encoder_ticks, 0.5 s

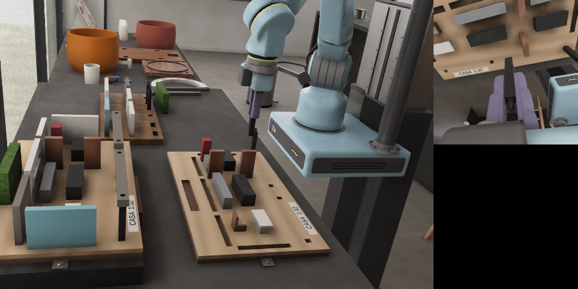R joints -57 27 -15 102 -8 61 22, 403 353 197, 1 0 -100, 0 -100 0, 10. Torso joints 498. Base. Camera 719 1223 508, -24 -89 -40, -97 22 11
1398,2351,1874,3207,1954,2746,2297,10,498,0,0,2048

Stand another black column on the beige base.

1314,2482,1901,3077,1972,2744,2410,8,498,0,0,2048
